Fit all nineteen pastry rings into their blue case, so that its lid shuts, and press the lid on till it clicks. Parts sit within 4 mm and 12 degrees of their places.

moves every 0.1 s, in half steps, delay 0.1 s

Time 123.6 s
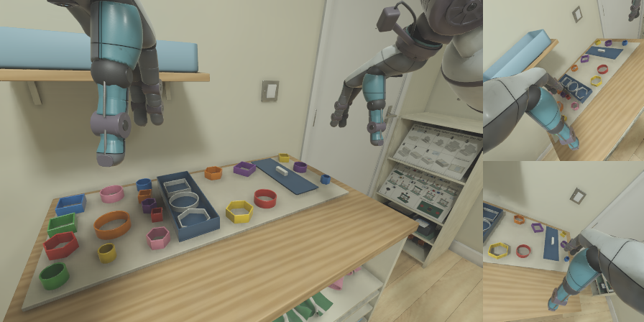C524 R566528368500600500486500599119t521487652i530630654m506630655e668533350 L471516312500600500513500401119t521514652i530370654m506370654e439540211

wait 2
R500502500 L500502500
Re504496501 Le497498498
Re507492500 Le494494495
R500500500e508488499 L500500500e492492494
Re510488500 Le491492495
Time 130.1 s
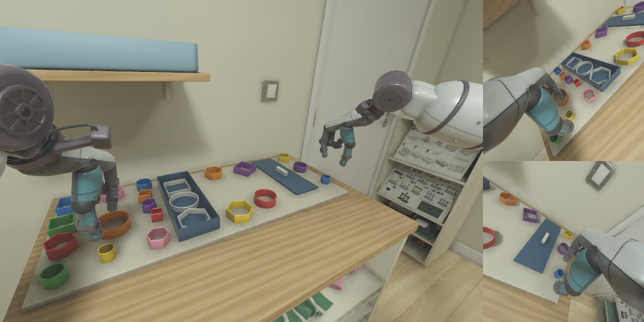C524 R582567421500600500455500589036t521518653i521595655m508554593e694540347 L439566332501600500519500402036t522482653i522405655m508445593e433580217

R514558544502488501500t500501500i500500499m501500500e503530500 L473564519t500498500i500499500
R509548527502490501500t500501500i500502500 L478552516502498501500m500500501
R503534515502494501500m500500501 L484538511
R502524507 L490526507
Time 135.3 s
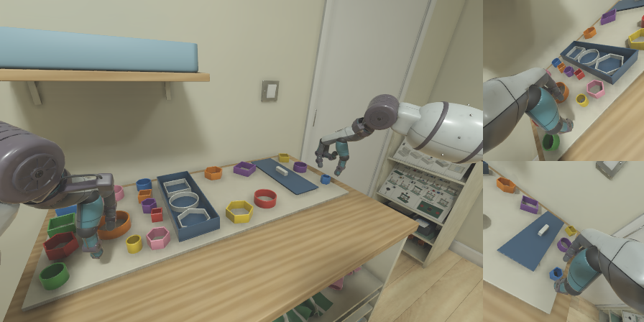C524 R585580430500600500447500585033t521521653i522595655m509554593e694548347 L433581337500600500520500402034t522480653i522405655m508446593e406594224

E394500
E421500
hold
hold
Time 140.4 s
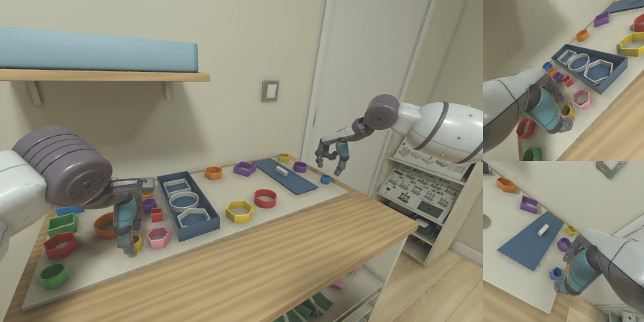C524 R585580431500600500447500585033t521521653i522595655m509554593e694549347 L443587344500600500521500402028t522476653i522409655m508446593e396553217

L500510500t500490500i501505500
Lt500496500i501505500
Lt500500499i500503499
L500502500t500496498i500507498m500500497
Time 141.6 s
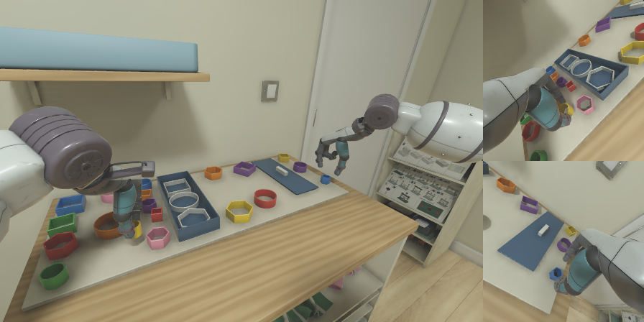C524 R585580430500600501447500585033t521521653i522595655m509554593e694548347 L444579346500600500521500402013t521467653i523420654m509446584e396551220

L525486565
L532496576m500500496
L533498583500498500500e515498591
L535500585e520494590
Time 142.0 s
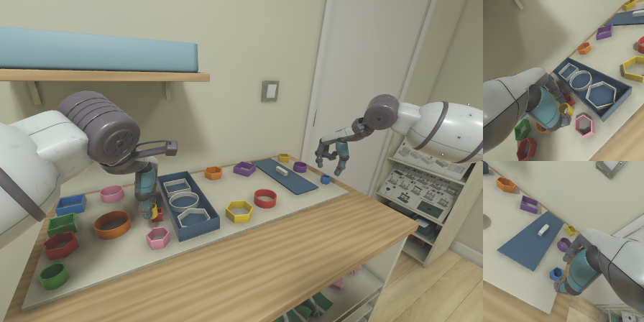C524 R585580430500600500447500585033t521521653i522595655m509554593e694548347 L450577360500600500522500402013t521467653i523420654m509446580e398551235

L535500585m500498499
L535500585
L532504582502498501500
L528506570
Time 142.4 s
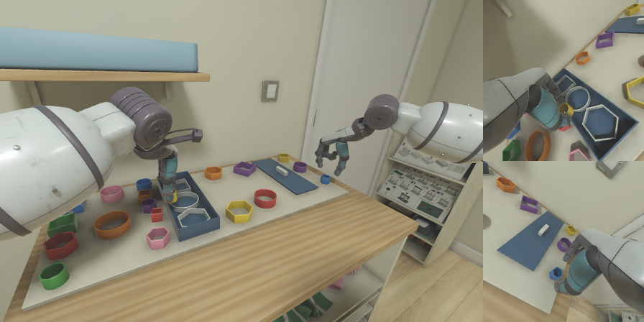C524 R585580430500600500447500585033t521521653i522595655m509554593e694548347 L457577377501600499523499403014t521466653i523420654m509444579e403550254

L522508555502498501500
L515510535
L508510520e507498515
L503508510
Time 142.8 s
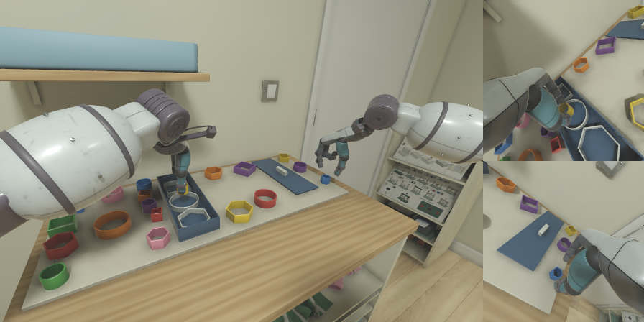C524 R585580431500600500447500585033t521521653i522595655m509554593e694548347 L461578387500600499524499403014t521466653i523420654m509444579e408551266

L500504504
hold
L500502500
hold
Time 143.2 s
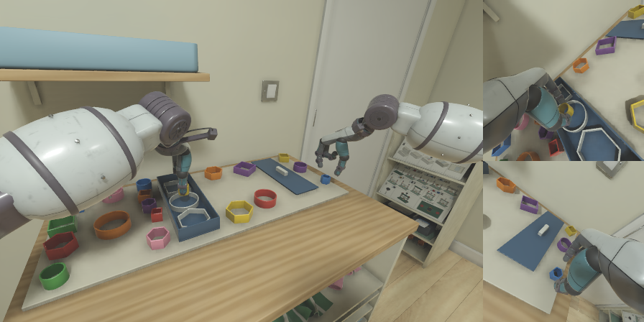C524 R585580430500600500447500585033t521521653i522595655m509554593e694548347 L461579389500600500524500403014t521466653i523420654m509444579e408551267

hold
R499510502500498500500t500502500i500499500 L501504498
R499520504500496500500t500506500i500495500 L499510497
R500526506500494500500 L499516497
R500524506i500495500 L500520500
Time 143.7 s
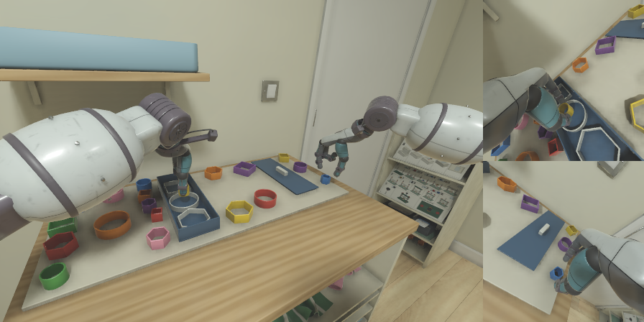C524 R585582431500600500446500584031t522523653i522594655m509554593e694549347 L461580388500600500524500403014t521466653i523420654m509444579e408552266

R499524502t500503500m500500499 L500526500
R500522500500498500500t499500500i500499500m499500500 L500530500
R500518500t500502500i500498500m500500499 L500528500t502490498
R500514500t500499500i500499500m500500501 L500520500
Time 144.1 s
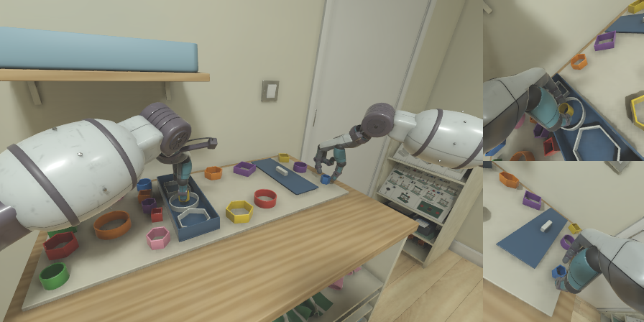C524 R585587432500600500444500583024t521527653i522589655m509554592e694550347 L461586388500600500524500403014t521466653i523420654m509444579e408554266

Ri500500501 L500510500
Rt500499500i500501500 L500504500
hold
hold
R500502500t500502500i500497500 Lt501493499i501507499
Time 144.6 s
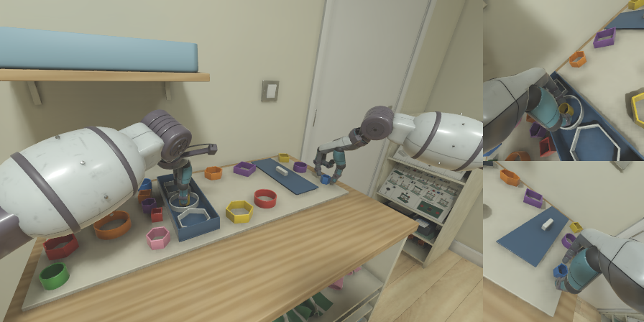C524 R585589432500600500444500583025t521527653i522589655m509554593e694550346 L461588388500600500524500403014t522466653i523420654m509444579e408556265

Rt500506500i500494500 L500502500t500498500i500502500
R500502500t500509500i501490500 Lt500501500i500500499
Rt500507500i500496500 Li500500499
Rt500504499i500496499m500500499 Lt500501500i500499500
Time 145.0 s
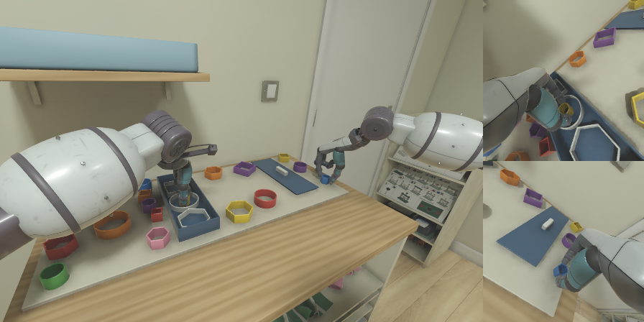C524 R585589432500600500444500583017t521532653i523584655m509554593e694550346 L461589388500600500524500403016t522467653i523419655m509444579e408556265

R500498500t501506498i501493498m500500496 L500498500i500499500
R500488500t501509497i502489497 L500490500t500503500i499497500
R500474500m500500496 L500480500t500506500i499493500m500501504
R496458499i501491498m500500496 L500468500t500509500i499490500m500502508
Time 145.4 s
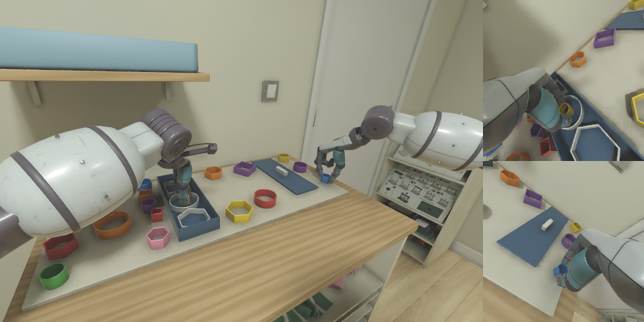C524 R585588432500600500444500583012t522535652i523581654m509554590e694550346 L461587388500600500524500403019t522470653i523416654m509444579e408556265

R493448495m500500496 L496462499m500502509e499476502
R482448491500496500500m500500496 L487468495499506502500t500504500m500501509
R469456484500494500500m500500496 L474480490499510502500m500500506
R448472472498492499500e477490521 L457492484500512500500m500499504
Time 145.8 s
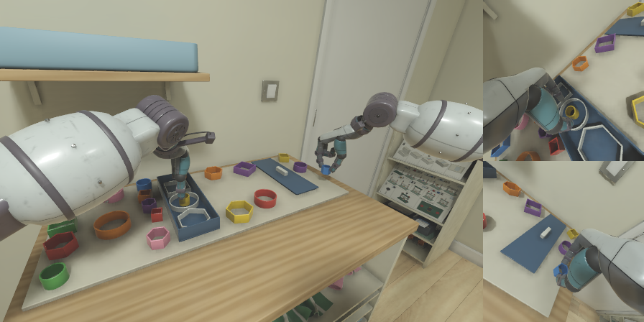C524 R583579431500600501443499582012t522535652i523581654m509555586e693549348 L460581388500600500522500403030t522477653i522407654m509446588e407552265

R431484462498490499500m500500496e471490526 L444498479501514498500
R415492452500490500500 L438502477500514500500m500500501
R405498446500490500500m500500497 L440504478500514500500m500500501
R399500444500490500500m500501497 L447508481498514499500
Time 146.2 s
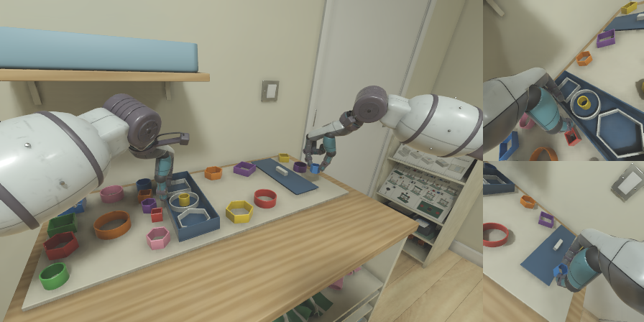C524 R567574422500600500437500578012t522535652i523581654m509555581e687547353 L448580384499600500512500401031t522478653i522407654m509446592e404552257

R397500443499490502500e442500542 L452510485500514500500
R397500443497490501500e437494543 L466514488500512500500e491504471
R398498441498490499500e428496544 L479514492500508500500
R398498441500490500500e425496543 L491506497500504500500
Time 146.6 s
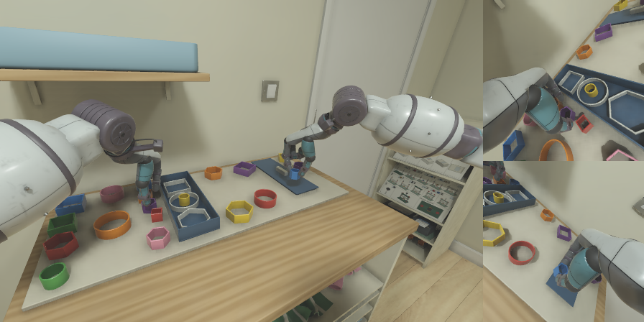C524 R546574410500600500432500573013t522535652i523581654m509556578e675548362 L440582381499600500502500400031t522478653i522407654m509446593e401554250

R400502442500490500500e421500541 L496510499
R399500444499490502500e422498537
R397498443499490502500e414498537
R398500441501490503500e411498533
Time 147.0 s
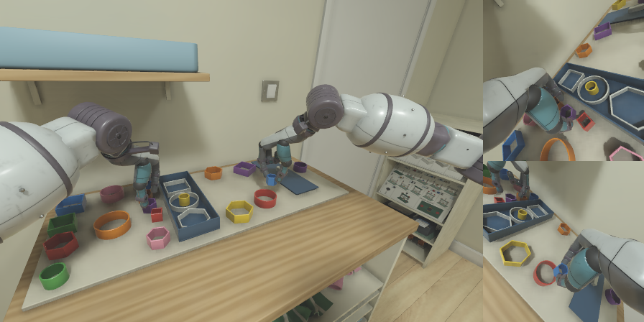C524 R528574399500600499428501569013t522535652i523581654m509556578e659547371 L439584380499600500501500400031t522478653i522407654m509446593e401554249

R398500441502492501500e405498531
R398500441500492500500e407492527
R397500443499490502500
R399500444499490502500
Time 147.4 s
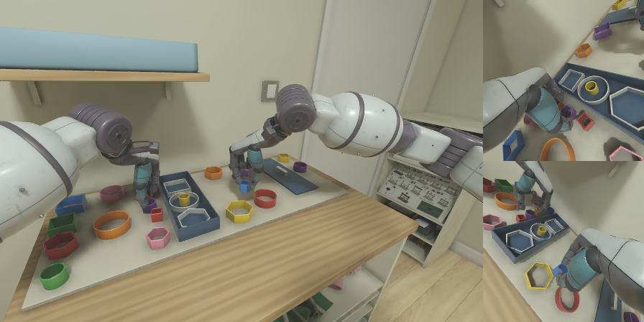C524 R504574386500600500423500564013t522535652i523581654m509556578e639546377 L439583380499600500501500400031t522478653i522407654m509446593e401554249

R399500444499490502500
R403500445500490500500e400492510
R412504450502490501500e411490505
R428506458501490503500
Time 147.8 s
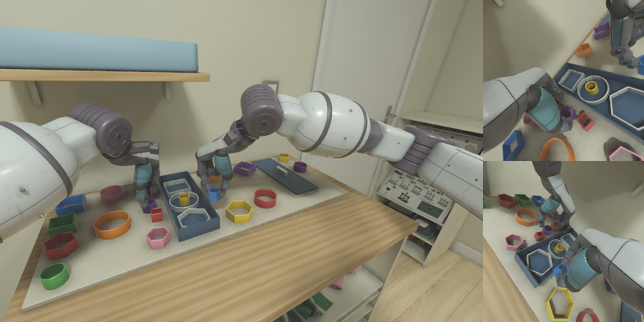C524 R483574374500600499418501558013t522535652i523581654m509556578e619546381 L439584381499600500501500400031t522478653i522407654m509446593e401554249

R446512467499492502500
R465514479499492502500 L502500501500502500500
R479514488
R489512496499496502500
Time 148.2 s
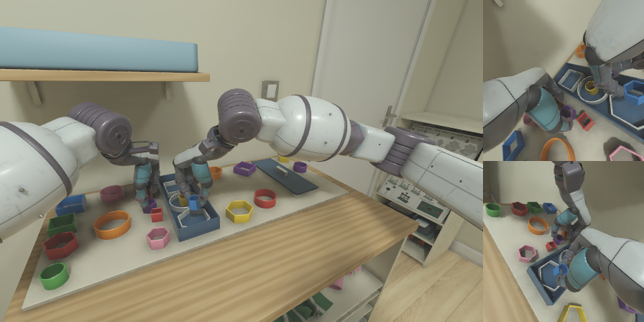C524 R473577368500600500415500553013t522535652i523581654m509556578e606546381 L439584380499600500501500400031t522478653i522407654m509446593e401554249

R495508496
hold
hold
hold
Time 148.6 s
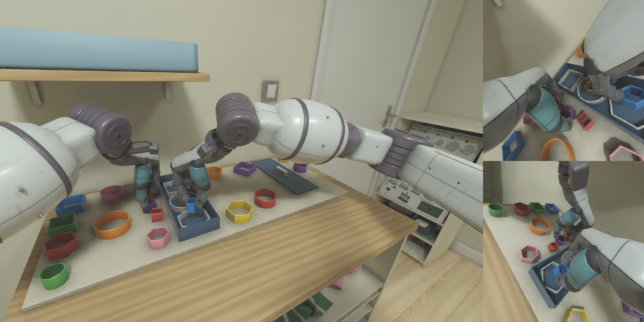C524 R472578368499600499415500552013t522535652i523581654m509556578e605548381 L439584380499600500501500400031t522478653i522407654m509446593e401554249

R502510501503498499500 L498504499
R502520501 L498508499
R502526501503498499500 L497512501501498498500
R500524500 L497512501
R500526500e506506500 L497516501
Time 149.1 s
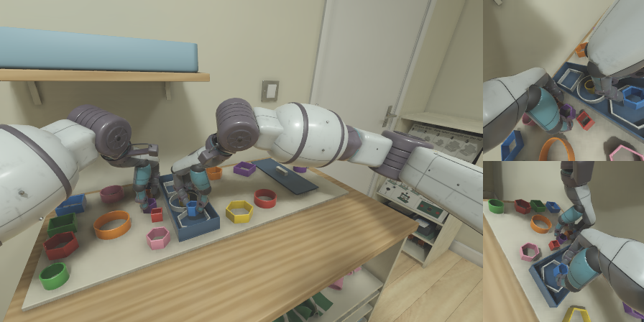C524 R472581368500600501414500551013t522535652i523581654m509556578e606549381 L439585380500600500501500400031t522478653i522407654m509446593e401555249

R501528498 L500518500
R500526500 L502518501
R500522500 L502514501
R500512500 L500508500
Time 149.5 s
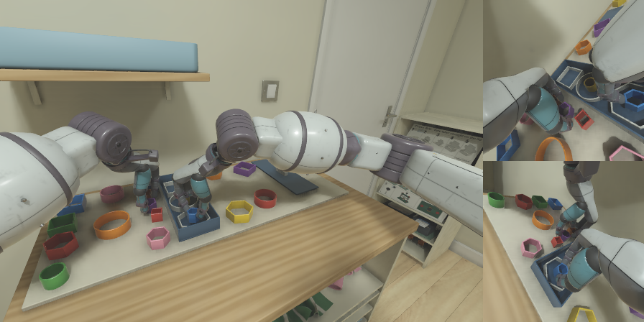C524 R472587368500600501414500551013t522535652i523581654m509556578e606551381 L439588381500600500501500400031t522478653i522407654m509446593e401557248

hold
hold
R500500500
Rt501506499i501493498 Lt500498500
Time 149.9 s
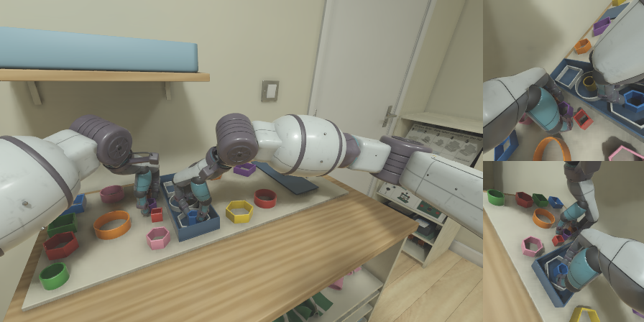C524 R472588368500600501414500551013t522535652i523581654m509556578e607552381 L439589381500600500501500400031t522478653i522407654m509446593e401557248

R500502500t500502500i500498500 L500502500t500494500i500504500
R500502500t500499500i500501500 Lt500491500i501507500
Lt500489500i501510501
Rt500499500i500501500 Lt500499500i500501500
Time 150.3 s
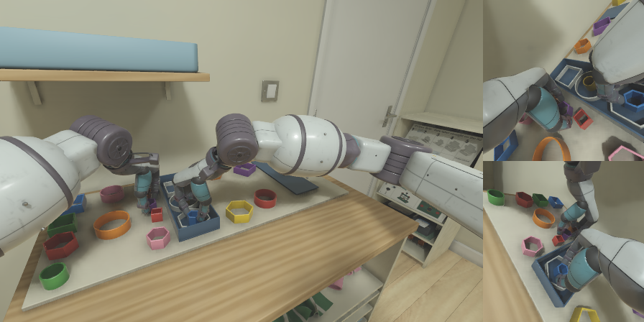C524 R472588368500600501414500551015t521534653i523582654m509556578e607552381 L439590380500600500501500400022t522471653i522412654m509446593e401557248

Ri500501500 Lt500496499i500504499m500500498
R500500500t500497500i499503500 Lt501492498i501508498m500501496
R500486500t500497500 Lt501490498i501509498
R500470500m500500501 Li501509498m500500496
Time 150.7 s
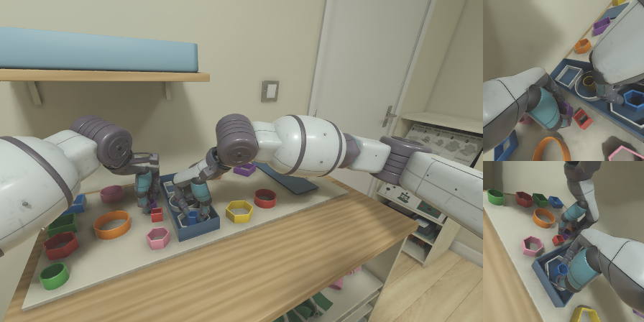C524 R472589368500600501414500551017t521532653i523584654m509556578e607552381 L439590381500600500501500400018t522468653i523414654m509446590e401557248

R501454503t500498500i500502500m500499507 L500490500t500491498i501509498m500500496
R503448503i500502500m500498509 L500478500m500500496
R510454512i500502500m500499510 L503462499t500490498m500500496
R520470522498500499500t500499500m500500507e519480501 L507456498m500500496
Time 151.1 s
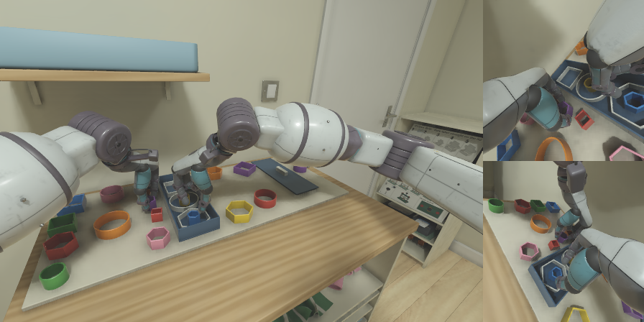C524 R472581368500600501414499551020t521530653i523586654m509554584e606549381 L438588380500600500501500400018t521468653i523415654m509446586e401556248

R535486538m500501505e536490501 L511464498
R545496551e551500500 L514476497498502499500t501491498m500500496
R554500561m500500502e558506498 L517482495
R557500566e565506496 L522482493
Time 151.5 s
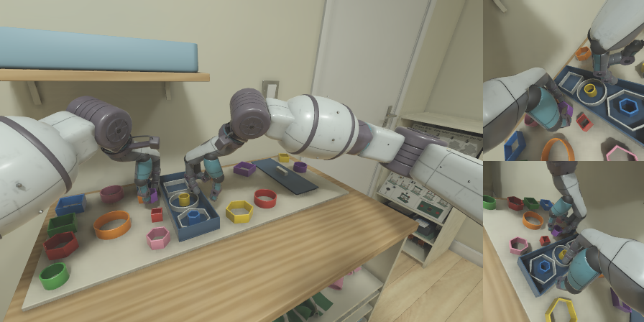C524 R480576377500600500414500551021t521529653i523587655m509555592e613547381 L441580380500600500501500400018t521468653i523415654m509446581e401554249

R561502567e566508494 L540488485m500498498
R559502565e560506492 L560490477500502500500e499488502
R550504555e550506493 L574494472e499490502
R539502544e536504494 L579496471500502500500e502494507
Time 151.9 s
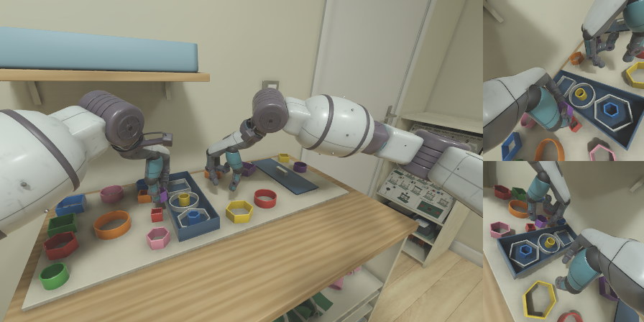C524 R491577389500600500414500551021t521529653i523587655m509554592e626548380 L448578377500600500500500400018t521468653i523415654m509444579e401552250

R525502531e523502496 L581500470e504498512
R515504518 L579504470498502499500e505500515
R505504508 L569504474e506500517
R503502503 L554506480500502500500e504500512
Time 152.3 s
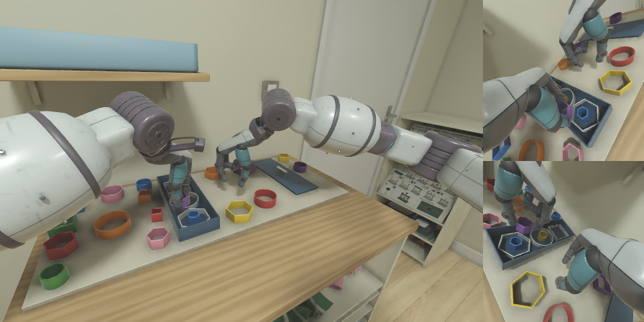C524 R497577396500600500414500551021t521529653i523587655m509554592e632549379 L467578370500600500499500400018t521468653i523415654m509444578e402551251

L536508488500502500500
L522508493
L510508495
hold
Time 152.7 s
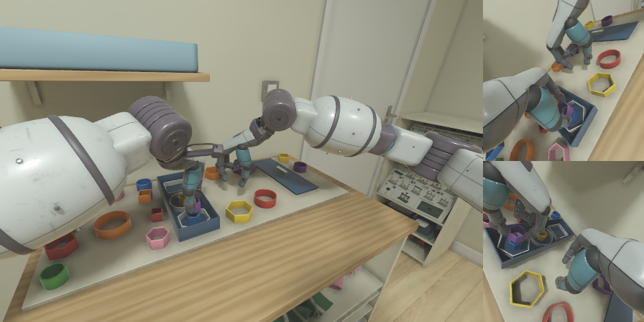C524 R497577396500600500414500551021t521529653i523587655m509554592e633549379 L474579367500600500498500400018t521468653i523415654m509444578e403552254

L500502500
hold
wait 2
L500506500500498500500
L500510500501494498500
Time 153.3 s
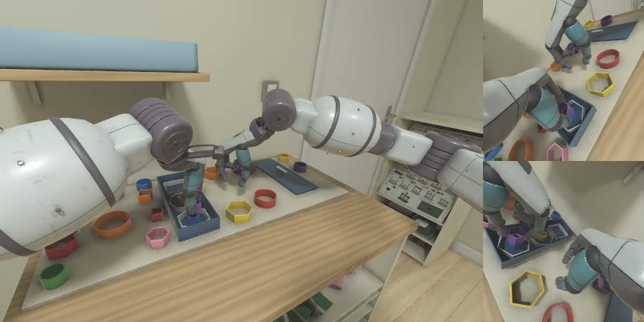C524 R497578396500600500414500551021t521529653i523587655m509554592e633549379 L474580367500600500498500400018t521468653i523415654m509444578e403552254

L500516500501494498500
L499516502
L500522500
L500524500
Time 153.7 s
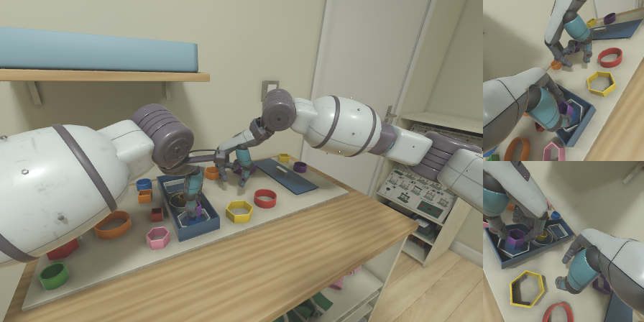C524 R497577396500600500414500551021t521529653i523587655m509554592e633549379 L474583367501600500501500400018t521468653i523415654m509444578e403554253

L501522498500502500500
L500516500
L500510500
hold
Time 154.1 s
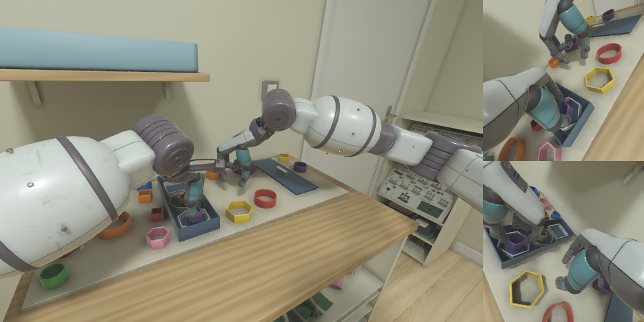C524 R497578396500600500414500551021t521529653i523587655m509554592e633549379 L474587367501600500500500400018t521468653i523415654m509444578e402556253

hold
hold
Rt500495501i499504500 Lt501495499i500504499
Rt500493501i499506500 L500502500t501500500i500501500
Lt500501500i500499500
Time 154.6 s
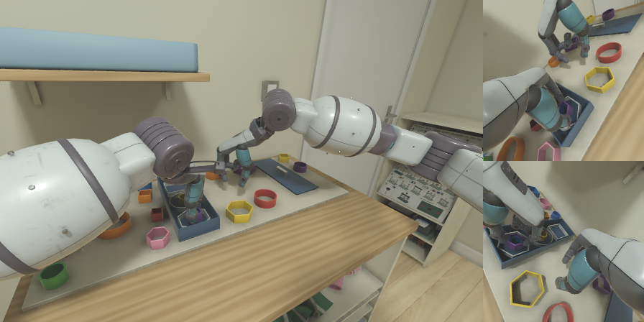C524 R497577396500600500414500551022t521528653i522588655m509554592e633549379 L474587367501600500500500400019t521468653i523414654m509444578e402556253

hold
Lt500501500i500499500
L500498500t500501500i500499500
L500490500t499506500i499495500m500500501
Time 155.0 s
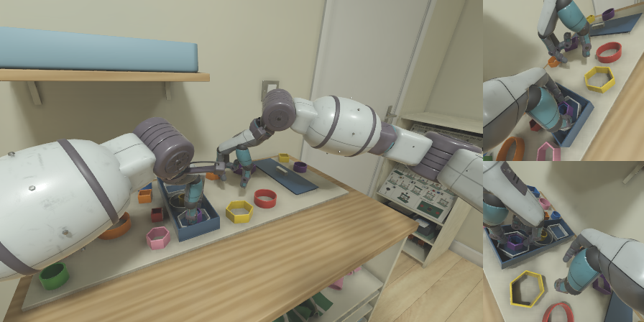C524 R497578396500600500414500551031t521523654i522593655m509554592e633549379 L474588367501600500500500400021t521470653i522413654m509444578e402556253

L500478500t500510500i499491500m500501506
L498466499t500513500i499488500m500500507e500478504
L497460497i500492500m500500507
L487468489m500500507
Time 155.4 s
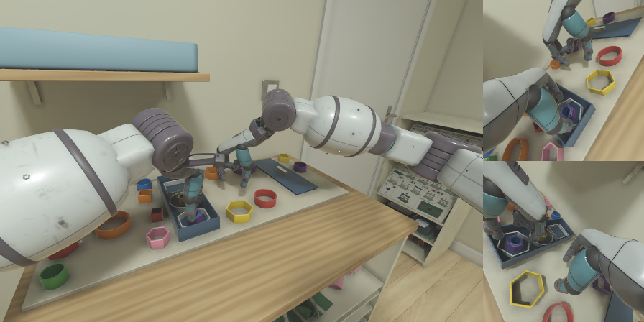C524 R497578396500600500414500551031t521522654i522593655m509554592e633549379 L474583367501600500500500400037t521481653i521402654m509445584e402554253

R498500499 L475478482500502500500m500501506
R491500495500506500500 L457490467m500501506
R480500491500512500500 L444496456499502502500
R465500481500520500500 L429500444e479496413
